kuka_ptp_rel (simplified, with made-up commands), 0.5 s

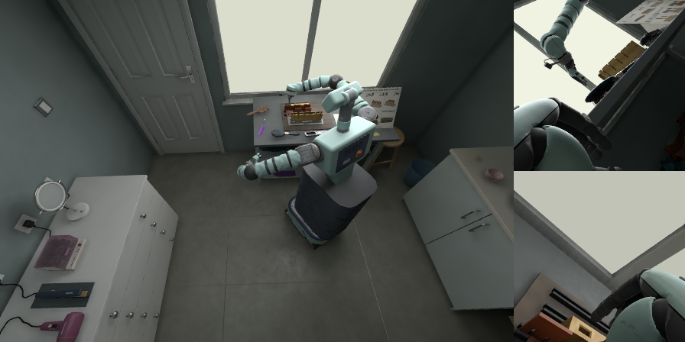R joints 114 35 -107 69 -133 92 -101, 676 -138 916, 5 -6 -100, 71 -70 8, 14, tips 12 21 105, 13 58 106, 6 37 62. L joints 43 71 -80 76 -137 -67 -134, 463 296 706, 35 -60 -71, -24 68 -69, 18, tips 13 -24 105, 18 -55 105, 3 -55 106. Torso joints 180. Base. Camera -398 812 1996, 49 -28 -82, -54 -84 -4

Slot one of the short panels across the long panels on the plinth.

R: PTP_REL {A1 -7.42, A2 0.27, A3 1.63, A4 -4.56, A5 -1.74, A6 -14.74, A7 -4.34}
R: GRIP(13.7)
R: SET_thumb({thumb_x 0.0, thumb_y 1.4, thumb_z 0.0})
L: PTP_REL {A1 -0.05, A2 0.02, A3 0.02, A4 -0.01, A5 0.04, A6 -0.09, A7 0.00}
L: GRIP(18.3)
